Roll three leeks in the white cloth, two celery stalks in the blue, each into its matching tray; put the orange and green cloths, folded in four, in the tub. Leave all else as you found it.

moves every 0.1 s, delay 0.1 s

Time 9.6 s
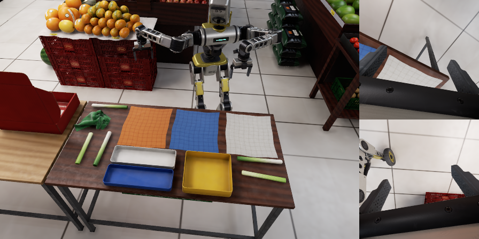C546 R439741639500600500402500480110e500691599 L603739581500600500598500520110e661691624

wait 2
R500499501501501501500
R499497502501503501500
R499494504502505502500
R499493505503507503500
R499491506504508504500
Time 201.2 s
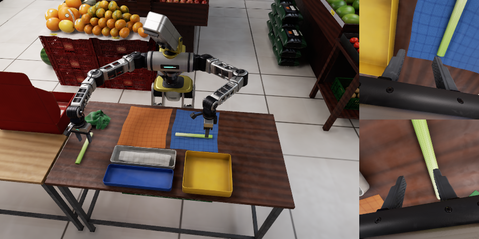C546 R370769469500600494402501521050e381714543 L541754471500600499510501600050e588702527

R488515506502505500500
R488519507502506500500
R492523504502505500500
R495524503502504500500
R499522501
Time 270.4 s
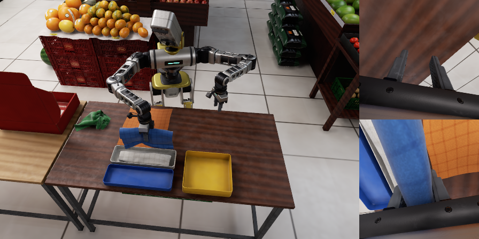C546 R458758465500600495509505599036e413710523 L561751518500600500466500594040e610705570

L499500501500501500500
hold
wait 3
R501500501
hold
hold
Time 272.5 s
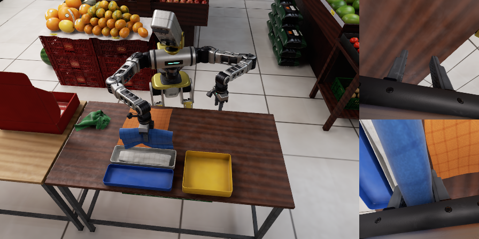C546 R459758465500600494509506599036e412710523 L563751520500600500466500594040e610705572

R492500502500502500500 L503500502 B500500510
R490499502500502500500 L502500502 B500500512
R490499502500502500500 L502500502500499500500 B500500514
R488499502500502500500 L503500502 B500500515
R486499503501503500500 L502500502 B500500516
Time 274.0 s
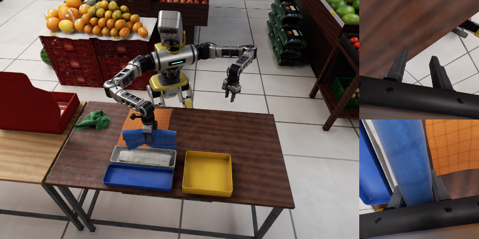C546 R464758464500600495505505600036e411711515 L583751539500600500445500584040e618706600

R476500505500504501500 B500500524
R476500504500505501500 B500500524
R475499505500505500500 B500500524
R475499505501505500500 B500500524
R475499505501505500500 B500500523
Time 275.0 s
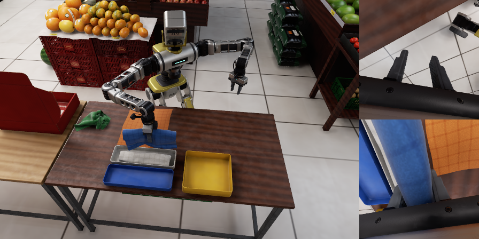C546 R463758464500600495506505600036e408713512 L595751557500600500431500572040e618706625

R479499504500504500500 L499500498500501500500 B500500518
R480500504500504501500 B500500517
R482500504500503501500 L499500498 B500500516
R483500504500503500500 B500500514
R483499503500503500500 L499500498500501500500 B500500513
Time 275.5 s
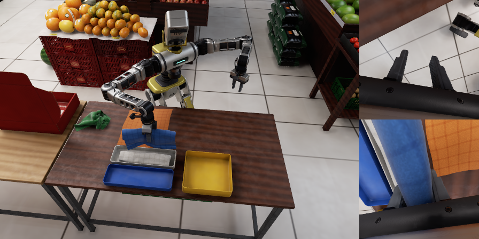C546 R462758464500600494507506600036e407714512 L598751563500600500427500568040e617706632

R485499503500503500500 L499500498 B500500511
R487500503500503500500 L499500497 B500500510
R488500502 L499500497 B500500508
R490500502501502500500 L499500497500501500500 B500500506
R491499502 L499500497 B500500504
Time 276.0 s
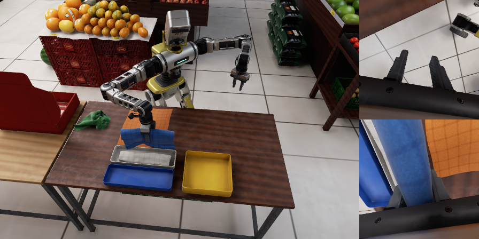C546 R460758464500600495508505600036e406714513 L599751565500600500425500567040e616706635

R493499502500501500500 L498500497500501500500 B500500503
R495500501 L498500498
R496500501500501500500 L499500498
L500500498500501500500
R498499501 L499500498
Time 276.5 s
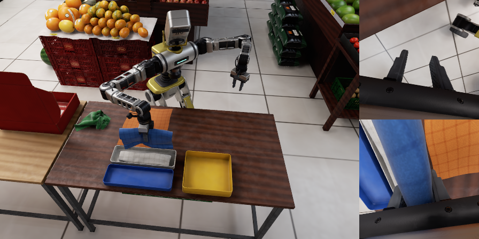C546 R458758465500600495509505599036e405714514 L599751565500600500426500567040e616705634

hold
L500500500
hold
hold
hold
R499499492
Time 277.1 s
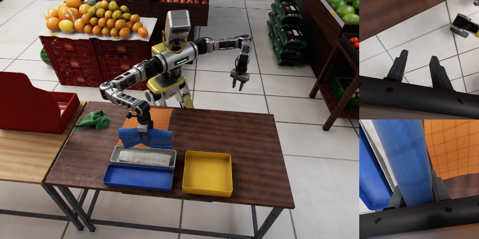C546 R458758465500600495509505599036e404714515 L599751564500600500426500568040e616705634

R498498484
R497498476499500500500
R495498471
R495498469498500501500
R495498469
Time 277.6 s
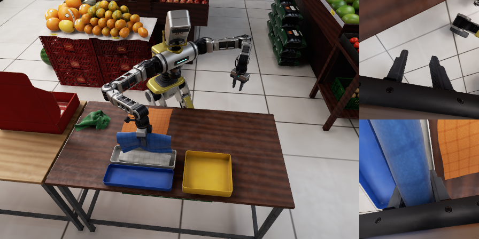C546 R456757455500600495509505599036e409714511 L599751564500600500426500568040e616705634

R495499470
R495501470499500500500
R496504470498499500500
R496506470
R496511472498500500500
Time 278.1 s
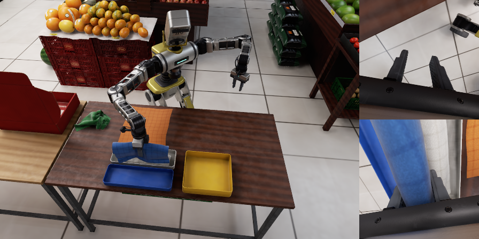C546 R454758437500600493508507599036e422714503 L599751564500600500426500568040e616705634

R497516476498500501500
R497522482498500501500
R499526488498500500500
R499526492498500500500
R499523494498500500500
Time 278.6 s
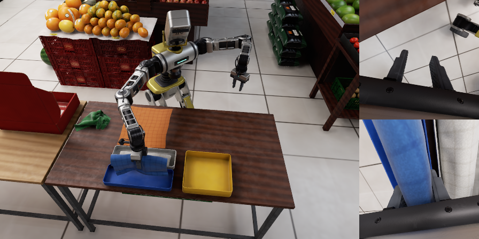C546 R452768427499600490508510599036e429716500 L599751564500600500426500568040e616705634

R500517496498500500500
R500512497
R500506499
R500502500
hold
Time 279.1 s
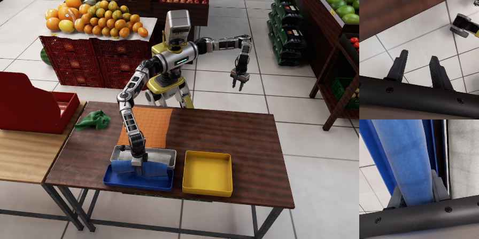C546 R452777425499599488508512599036e430720500 L599751564500600500426500568040e616705634

hold
hold
R500501497499500500500
R500503494
R500505493498499501500
R500506492
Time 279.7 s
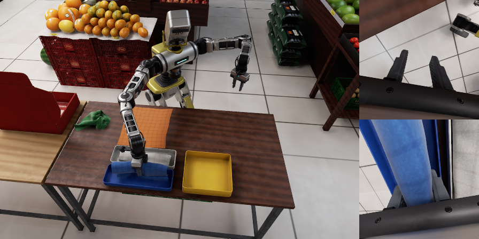C546 R452778423499599486508514599036e432720499 L599751564500600500426500568040e616705634

R499507491498500500500
R499508491498500500500
R499508492
R500508493499500500500
R500508494
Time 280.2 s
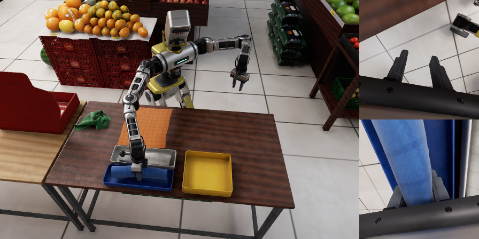C546 R452782418499599484507516598036e437722498 L599751564500600500426500568040e616705634

R499507495499500500500
R499505496
R500503498499500501500
R500502499
hold
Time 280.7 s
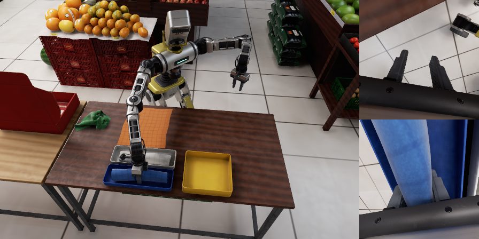C546 R452786416498598483507517598036e442724497 L599751564500600500426500568040e616705634

hold
hold
hold
R500499500500500500508
hold
hold
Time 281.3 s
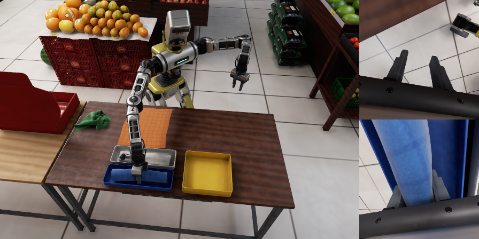C546 R451786416498598483507517598037e442724497 L599751564500600500426500568040e616705634

hold
hold
hold
hold
R500500500500500500510
hold
